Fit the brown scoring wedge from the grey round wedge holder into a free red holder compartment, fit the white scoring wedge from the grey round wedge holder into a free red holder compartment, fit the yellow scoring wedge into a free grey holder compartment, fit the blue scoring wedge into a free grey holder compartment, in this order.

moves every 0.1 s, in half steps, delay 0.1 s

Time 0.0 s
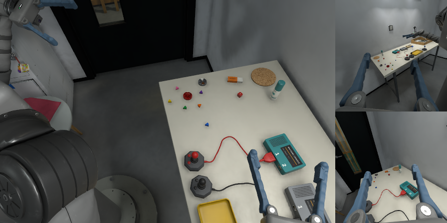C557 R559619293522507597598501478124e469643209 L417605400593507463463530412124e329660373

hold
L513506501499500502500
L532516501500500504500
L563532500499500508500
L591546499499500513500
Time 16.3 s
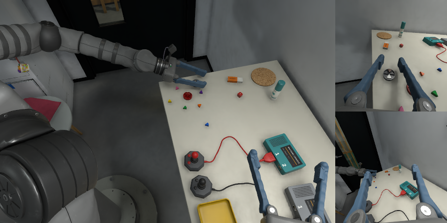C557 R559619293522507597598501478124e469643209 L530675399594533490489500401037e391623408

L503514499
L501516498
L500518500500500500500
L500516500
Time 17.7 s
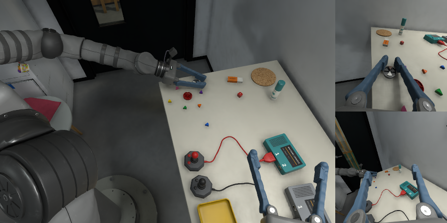C557 R559619293522507597598501478124e469643209 L529679399594534489488500401020e390627406

hold
L500498500
hold
hold
L502498501503500499500
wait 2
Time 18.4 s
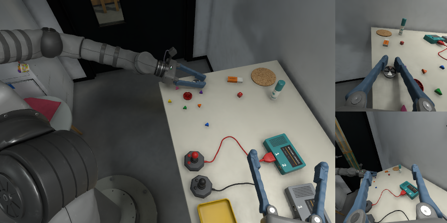C557 R559619293522507597598501478124e469643209 L529678399594533489488500401020e390627406

hold
hold
L498500499497498501500
hold
hold
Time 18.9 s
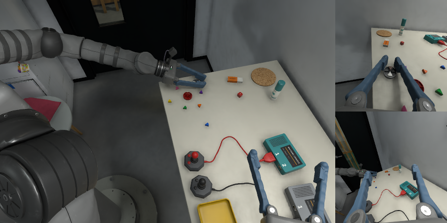C557 R559619293522507597598501478124e469643209 L530678399594533489489500401020e391626406

L501502498500500500500
hold
L501500498
hold
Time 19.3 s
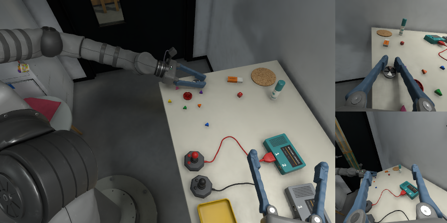C557 R559619293522507597598501478124e469643209 L530679399594533490489500401020e391626406

L500500500500500500480
hold
hold
L500500500
hold
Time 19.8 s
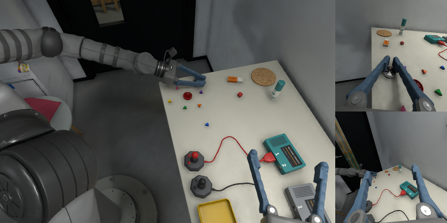C557 R559619293522507597598501478124e469643209 L530679399594533490489500401005e391626406

hold
L500498500
L500496500
L500494500
L500490500
L500486500
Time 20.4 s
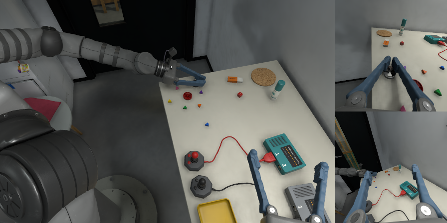C557 R559619293522507597598501478124e469643209 L530678399594533490489500401004e391625407

L500484500
L500488500
hold
hold
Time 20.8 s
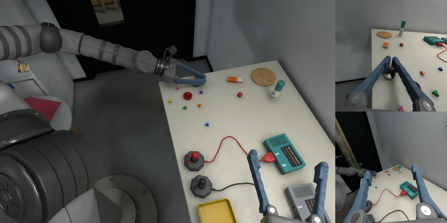C557 R559619293522507597598501478124e469643209 L530676399594533490489500401004e391623408

hold
L495498491
L490498483
L482498471
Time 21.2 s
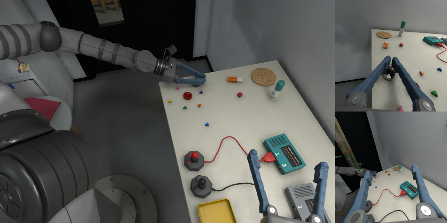C557 R559619293522507597598501478124e469643209 L529675398594533490489500401004e391622409

L477498462
L469500450
L465500444
L464502446500498500500
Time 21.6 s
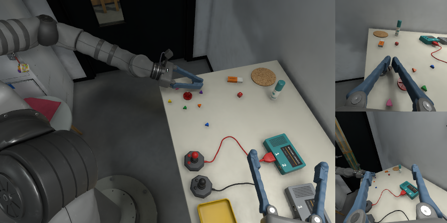C557 R559619293522507597598501478124e469643209 L525675390594533490489500401004e390617412

L470502453e502472512
L476502464e503480508
L485502474e502486505
L489502485e501494503
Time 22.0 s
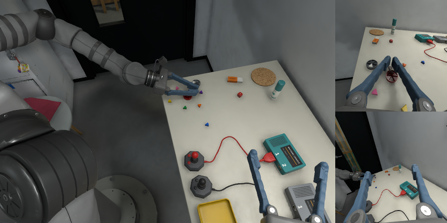C557 R559619293522507597598501478124e469643209 L521675384594533491490500400004e390614413

Le499498502
hold
hold
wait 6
L500504500
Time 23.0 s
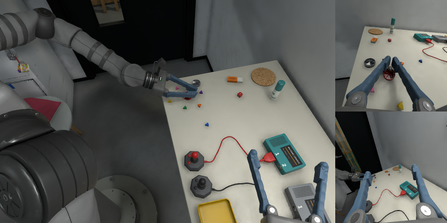C557 R559619293522507597598501478124e469643209 L520675383594533491490500400004e390613414

L500506500502500501500
L500508500
L500508500
L500510500
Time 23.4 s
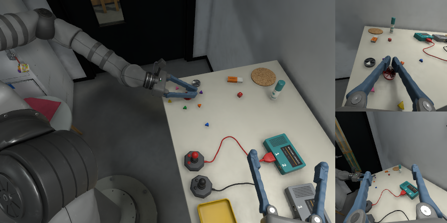C557 R559619293522507597598501478124e469643209 L520676383594533491490501400004e390614413

L501510498
L501508498
L500508500
L500506500
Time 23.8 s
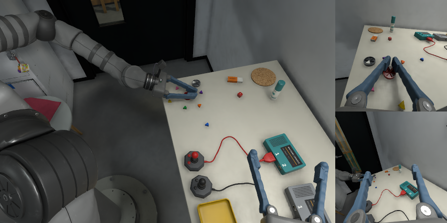C557 R559619293522507597598501478124e469643209 L520678383594534491490501400004e390615413

hold
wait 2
L500500500500500500510
hold
hold
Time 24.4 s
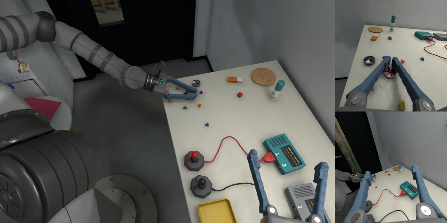C557 R559619293522507597598501478124e469643209 L520678383594534491490501400004e390616413

hold
hold
L500494500
L500490500497500501500
L500484500
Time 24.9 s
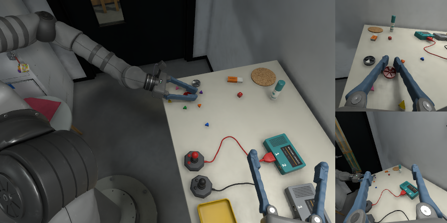C557 R559619293522507597598501478124e469643209 L520678383594534491490501400016e390615413

L500482500
L500486500500500500500
hold
hold
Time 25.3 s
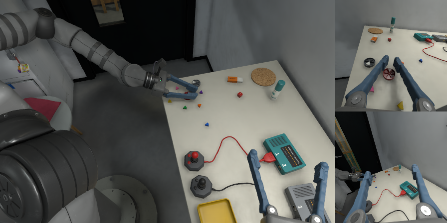C557 R559619293522507597598501478124e469643209 L520676383594534491490500400016e390613414

hold
hold
R494508519498494499500 L478484506500498500540
R487516542494486498500 L454468511500498500540
R475528576489474495500 L424448520501498503540
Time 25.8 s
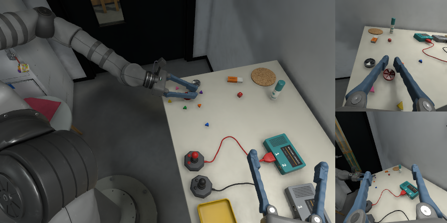C557 R558620294521507598598501479124e469643209 L519675383594534491490500400016e390612414

R467538599485466494500 L407436524501498503540
R463544614483460493500 L395430527500498504537
R460548622483458493500 L388428529
R459548624483458493500 L384432529498498504500
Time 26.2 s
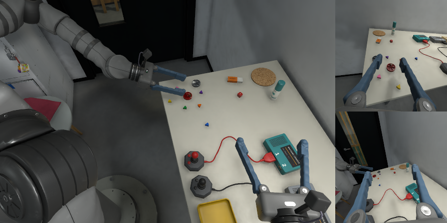C557 R554625308505513599600497495124e478641210 L506666386593535493492500400056e379601422

R459548624482458490500 L379436529498498504500
R460548622482458490500 L377444530500498504500
R460550620482458492500 L374450532
R460550620482458492500 L371460533500498504500
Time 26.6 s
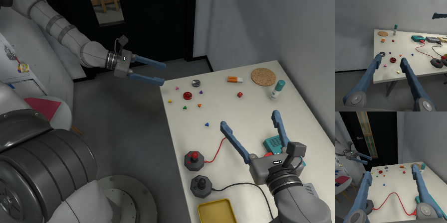C557 R546633331479523595597492523124e499636217 L484654392593537494494500400060e357587429

R460548622482458492500 L369466534
R460548620482458490500e613464593 L369474534500498504500
R461548618482458490500e604470609 L369482532500498504500
R463548619482458490500e592478626 L389488527
